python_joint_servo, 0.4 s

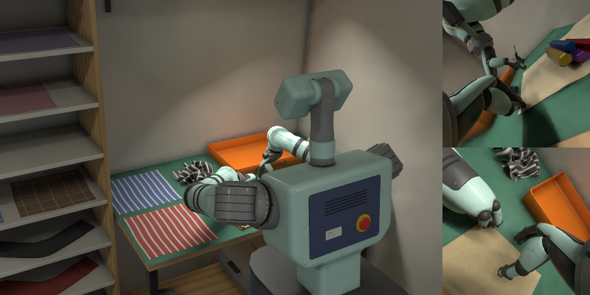R joints 56 34 -26 73 78 -110 55, 593 -226 31, -40 -5 -91, 91 11 -41, 60, tips 13 3 105, 18 76 106, 3 76 106. L joints 73 11 -69 49 119 -24 -48, 590 -153 11, 15 -39 -91, -32 85 -42, 0, tips 11 -41 102, 18 -35 103, 6 -42 105. Torso joints 196. Base. Camera -789 782 1013, 78 -44 -44, -49 -87 2
right.servo_j([0.969, 0.588, -0.450, 1.277, 1.361, -1.916, 0.967])
right.gripper.move(0.060)
right.move_thumb(0.013, 0.003, 0.105)
right.move_index(0.018, 0.076, 0.106)
right.move_middle(0.003, 0.076, 0.106)
left.servo_j([1.282, 0.197, -1.212, 0.856, 2.080, -0.415, -0.842])
left.gripper.move(0.000)
left.move_thumb(0.011, -0.041, 0.102)
left.move_index(0.018, -0.035, 0.103)
left.move_middle(0.006, -0.042, 0.105)
torso.move(0.196)
base.move(0.000, 0.000, 0.000)

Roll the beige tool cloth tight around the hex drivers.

right.servo_j([0.970, 0.588, -0.449, 1.275, 1.361, -1.916, 0.965])
right.move_middle(0.004, 0.076, 0.106)
left.servo_j([1.285, 0.165, -1.196, 0.813, 2.086, -0.429, -0.860])
left.move_thumb(0.016, -0.059, 0.092)
left.move_index(0.015, -0.022, 0.096)
left.move_middle(0.005, -0.033, 0.101)
